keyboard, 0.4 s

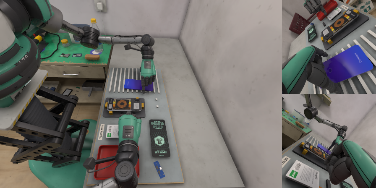R -32 467 262, -2 77 63, -1 -64 77, 0, tips 21 44 81, 17 47 124, 6 44 74, -10 40 66, -22 38 60. L 45 501 509, 1 100 0, -4 0 100, 68, tips 15 10 124, 16 -102 125, 6 -44 74, -10 -41 66, -21 -39 59. Base. Camera 538, 5 75 66, 100 -6 0

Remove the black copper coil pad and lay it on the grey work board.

L> r14
